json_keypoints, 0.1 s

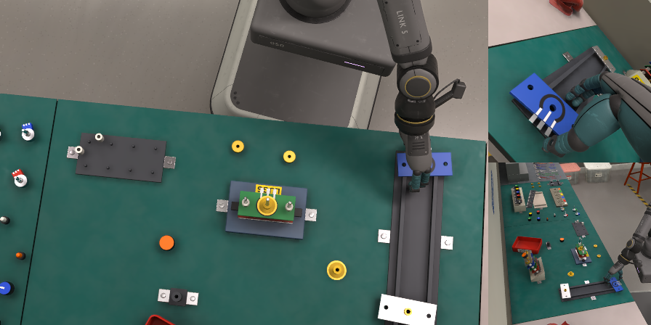R 358 260 22, -1 7 -100, 95 31 1, 60, tips 13 3 104, 18 76 106, 4 75 105. Base. Camera 703 50 1344, -20 -6 -98, -27 96 -1
{"arm": {"points": [359.6, 251.9, 142.0, 320.5, 247.5, 21.8, 396.0, 272.6, 22.7], "thumb": [12.9, 3.4, 104.4], "index": [18.0, 75.7, 105.6], "middle": [3.7, 75.4, 105.0]}, "base": [0.0, 0.0, 0.000]}

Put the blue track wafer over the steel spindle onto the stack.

{"arm": {"points": [359.6, 251.8, 141.9, 326.2, 249.3, 21.9, 390.4, 270.6, 22.6], "thumb": [12.9, 11.9, 104.4], "index": [18.0, 68.7, 105.6], "middle": [3.7, 66.9, 105.0]}}
